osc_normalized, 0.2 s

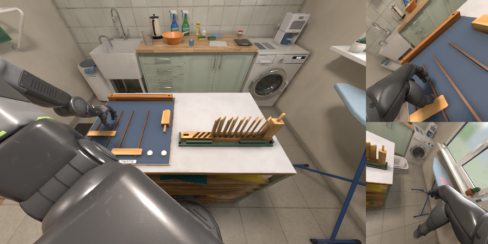R 316 -439 1193, 0 0 -100, 100 0 0, 96, tips 15 -12 123, 21 106 124, 4 106 125, -13 107 122, -28 104 102. L 185 615 922, -2 0 -100, -84 -55 2, 40, tips 15 -20 124, 23 -74 125, 6 -74 126, -10 -40 66, -22 -39 59. Base. Head 36 48. Camera 63 46 1411, 53 39 -75, 59 -81 -1

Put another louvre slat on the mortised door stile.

[0.000, 0.000, 0.000, 0.000, 0.000, 0.000, -1.00, 0.000, 0.000, 0.000, 0.000, 0.000, 0.000, 0.000, 0.000, 0.000, 0.000, 0.000, 0.000, 0.000, 0.000, 0.000, -0.193, 0.021, -0.078, 0.093, 0.010, 0.038, 0.17, 0.000, 0.000, 0.000, 0.000, 0.000, 0.000, 0.000, 0.000, 0.000, 0.000, 0.000, 0.000, 0.000, 0.000, 0.000, 0.000, 0.000, 0.000, 0.000, 0.000]
